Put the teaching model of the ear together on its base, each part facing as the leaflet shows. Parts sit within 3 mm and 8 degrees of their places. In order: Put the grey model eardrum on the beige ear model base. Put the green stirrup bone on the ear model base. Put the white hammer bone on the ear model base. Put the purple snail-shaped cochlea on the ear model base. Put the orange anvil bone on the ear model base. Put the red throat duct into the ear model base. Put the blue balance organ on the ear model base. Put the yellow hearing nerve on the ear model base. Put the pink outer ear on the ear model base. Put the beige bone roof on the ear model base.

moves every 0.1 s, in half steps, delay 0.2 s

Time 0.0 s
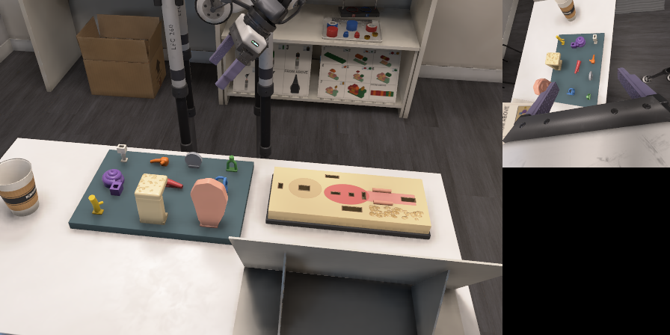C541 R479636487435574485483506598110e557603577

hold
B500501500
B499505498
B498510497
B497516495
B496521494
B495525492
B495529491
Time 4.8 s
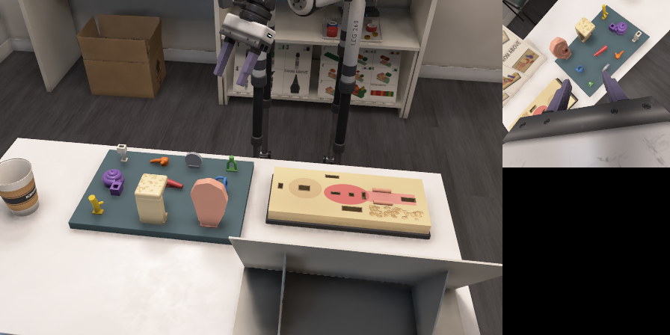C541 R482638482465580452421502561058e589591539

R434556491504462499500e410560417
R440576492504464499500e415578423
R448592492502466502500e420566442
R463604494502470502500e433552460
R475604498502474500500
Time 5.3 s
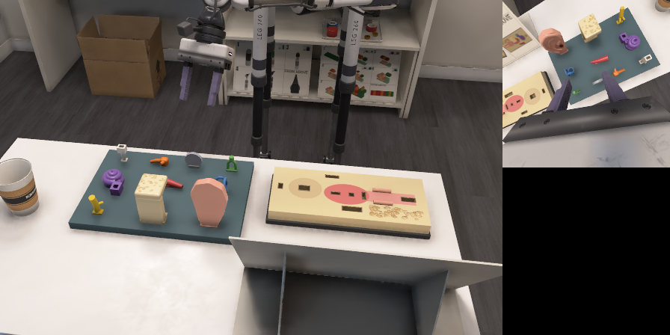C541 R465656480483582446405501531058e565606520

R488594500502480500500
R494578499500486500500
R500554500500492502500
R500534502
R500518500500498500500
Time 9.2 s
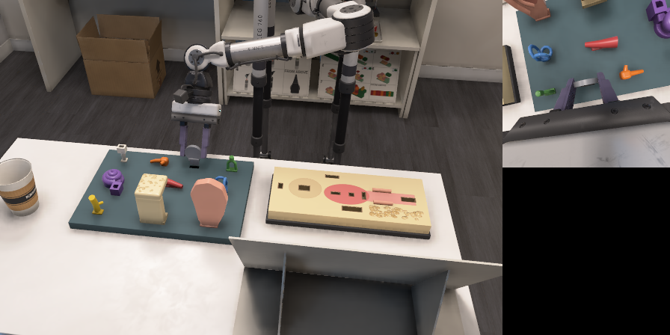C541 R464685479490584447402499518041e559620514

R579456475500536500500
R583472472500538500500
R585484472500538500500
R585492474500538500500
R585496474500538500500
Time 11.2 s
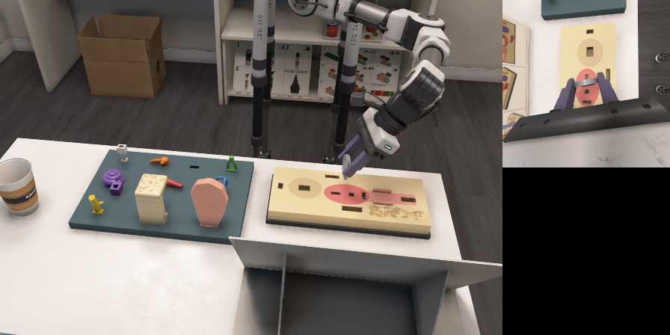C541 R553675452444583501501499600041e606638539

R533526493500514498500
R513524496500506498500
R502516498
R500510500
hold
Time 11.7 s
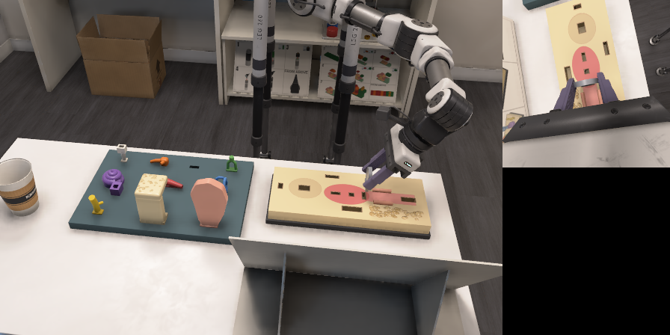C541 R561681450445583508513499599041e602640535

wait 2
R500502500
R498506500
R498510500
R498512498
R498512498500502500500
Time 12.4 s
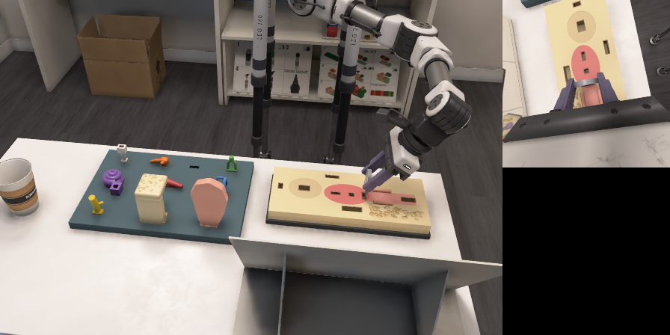C541 R561682450445583508513499599041e602641535

R498510500
R500510500
R500512500
R500512500
R500512500
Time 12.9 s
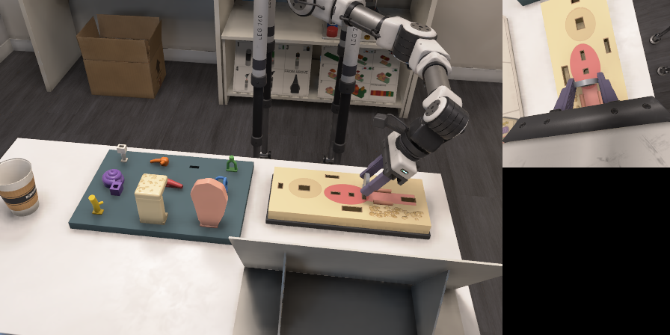C541 R561685450445583508514499599041e602643535

R500512500
R500512500
R500510500
R500510500
R500508500
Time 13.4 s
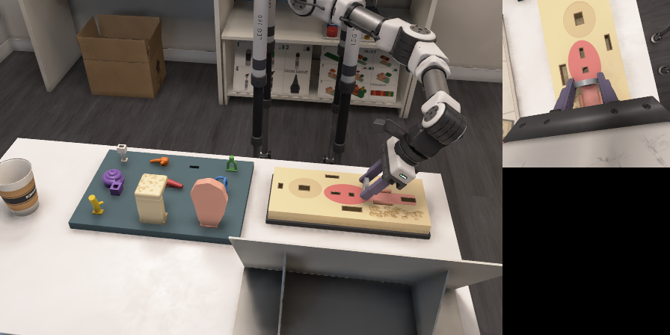C541 R561689450445583508514499599041e602644535

R500508500
hold
hold
R500502500500500500500
hold
hold
hold
R500500500
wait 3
R500500500500500500510
R500500500500500500508
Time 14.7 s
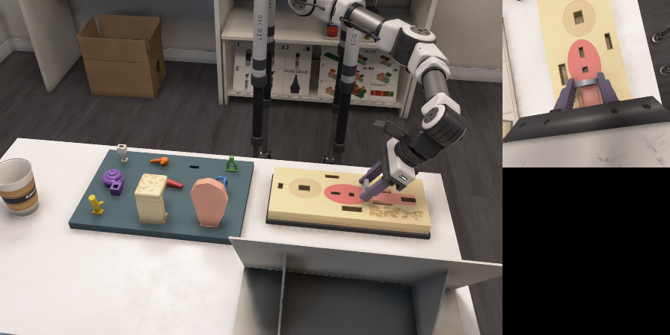C541 R561689450445583508514500599041e602644535

hold
hold
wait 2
R500492500
R498480500
R496456501500498500500
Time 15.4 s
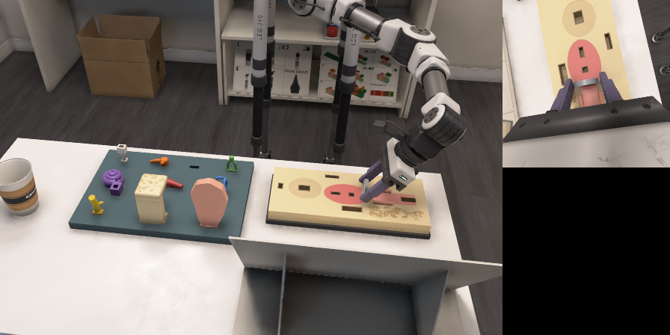C541 R561689450445583508514500599049e602644535

R490436502500492500500
R469436509500480498500
R446450517500468498493
R434468521500462500500
R431480521498460502500
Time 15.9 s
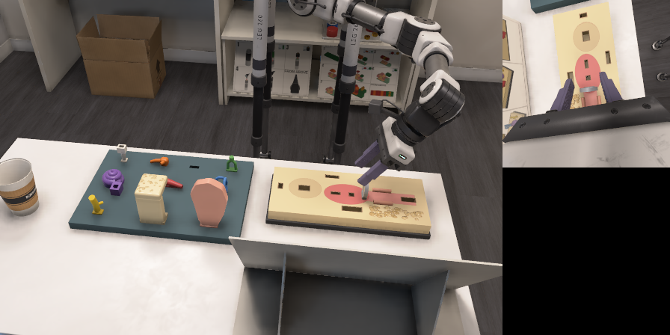C541 R556676451445584502504500600049e605639537

R431490521498462502500
R433492523500462500500
R433496523500462500500
R434498521500460500500
R434498521500460502500
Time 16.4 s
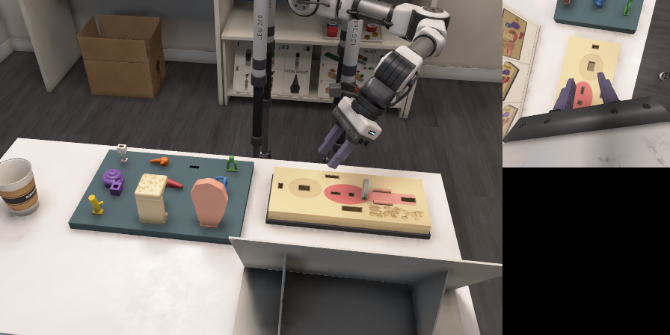C541 R536672458449584480465501594042e613634546

R435498523500462502500
R435498523500462500500
R435500523500460500500
R435500523500460500500
R437502524500462500500
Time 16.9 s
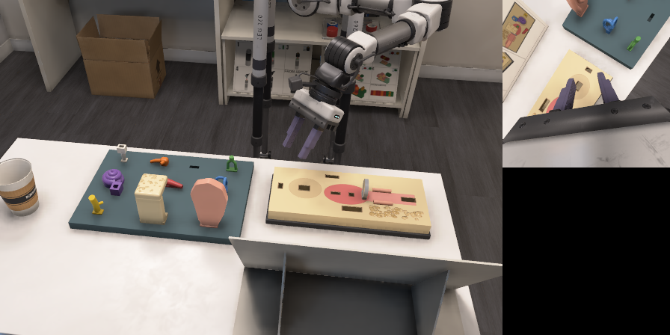C541 R518671464460584464433500575042e610623545

R437502524498462500500
R437504524500460502500
R435506523500460502500
R437512524500460500500
R437516524500460500500
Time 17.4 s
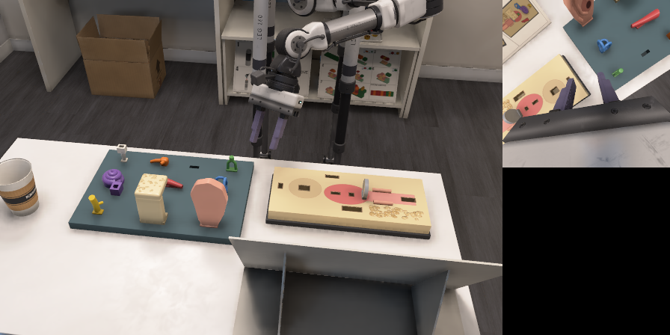C541 R503672470473584453413500549042e601613538

R439524524500462500500
R451534520500468500500e424498456
R464542516500474500500
R481538509500484500500
R492530503
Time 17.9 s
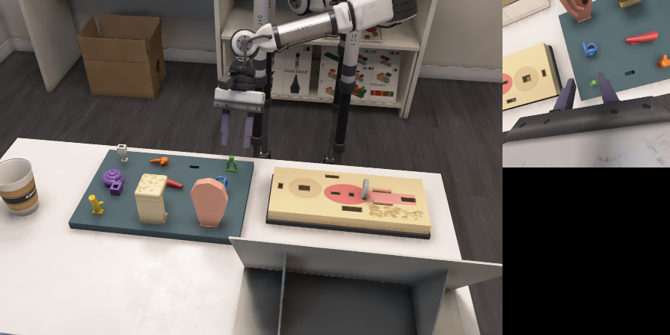C541 R487680477492584446401501516042e579611523

R500518500
R500508500
hold
R500502500
hold
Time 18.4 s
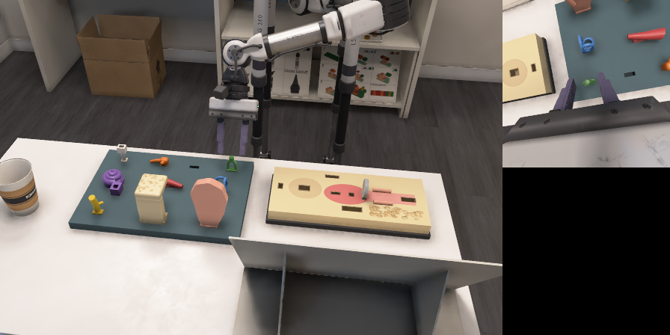C541 R486685477493584446401501514042e577613522

hold
R500506500500498502500
R500516500502498502500
R500528500502500502500
R500534498
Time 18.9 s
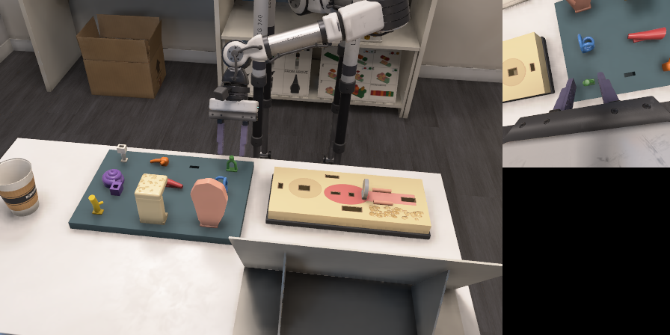C541 R486686477493584446401500513042e577614522

R500532500
R500526500
R498518500
R498512500
hold
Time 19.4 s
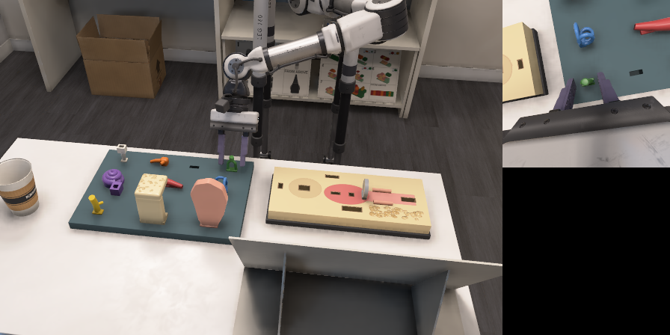C541 R486694477492585447401499513042e577618520

hold
R502500500500500500460
hold
R500500500
hold
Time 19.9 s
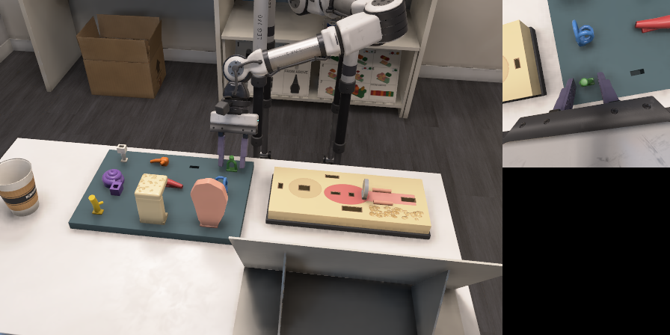C541 R486695477492584447401499513042e577619520

hold
hold
hold
hold
R500488500
R502474500
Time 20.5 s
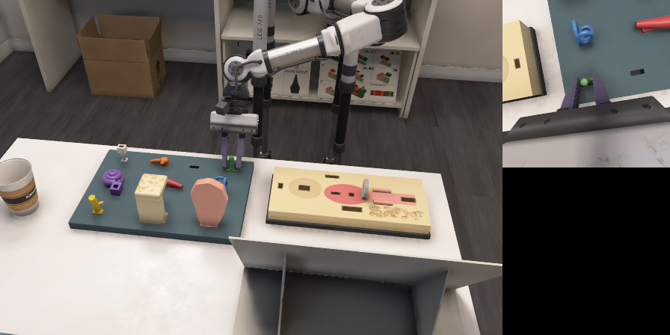C541 R486695477492584447401499513024e577619520

R508454497
R517436493
R545434480
R574444468
R591462461e567476550
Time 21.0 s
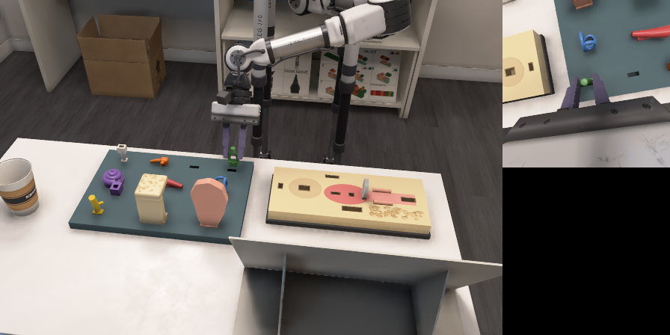C541 R489683476492584447401499514024e582612524

R599476460
R600488457
R600496457
R602500457
R602502457
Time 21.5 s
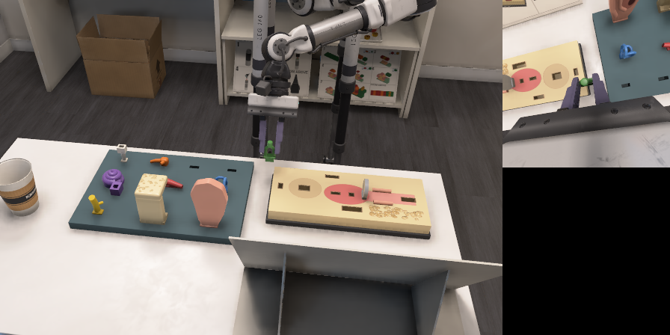C541 R514676465492584447401499514024e600610537

R600508457498498498500
R595514460
R580522469
R559526476
R532528487
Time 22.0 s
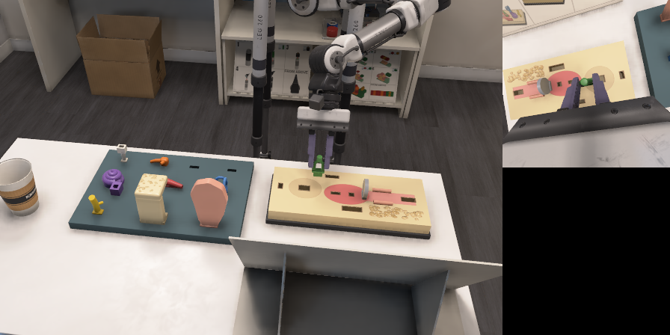C541 R540678453493584446401500513024e610615547

R511524494
R502516500
R500508500
hold
hold
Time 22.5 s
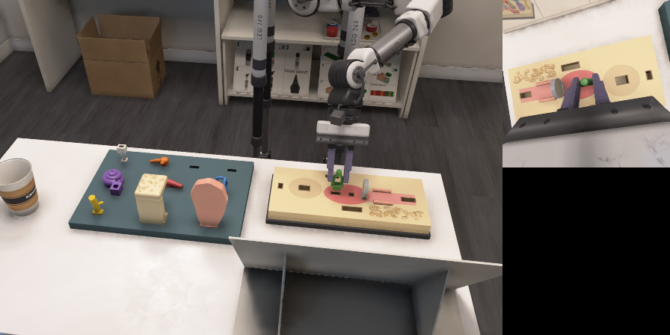C541 R546684451493584446401500513024e612618547

hold
R500504500
R500508500502502502500
R500508500
R500508500
R500510502
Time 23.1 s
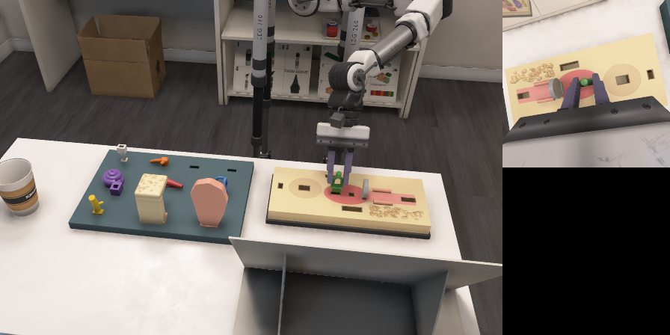C541 R546685451492584447401499513024e612619547

R498510500
R500510500
R500512500
R500512500
R500512500
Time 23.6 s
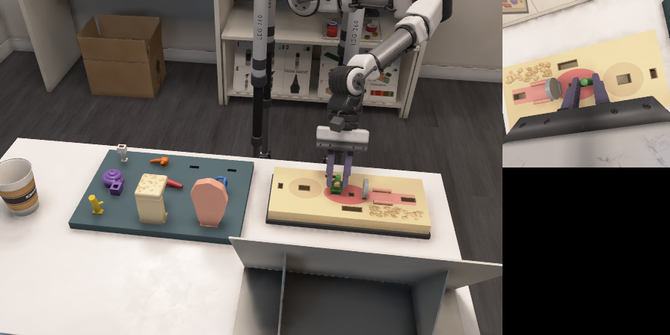C541 R546687451492584447401499514024e612620547

R500512500
R500512500
hold
R500510502
hold
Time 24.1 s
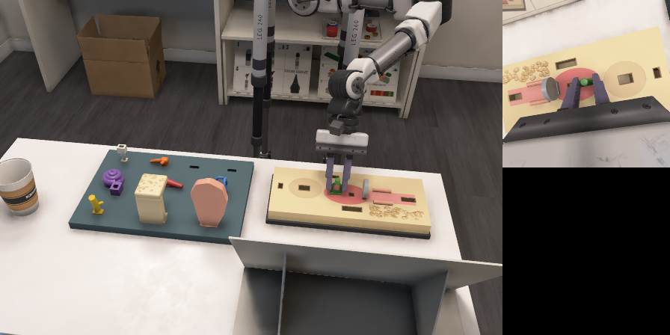C541 R546690451492584446401499514024e612622547

hold
R500502500500500500500
hold
hold
hold
R500500500
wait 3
R500500500500500500510
R500500500500500500509
hold
hold
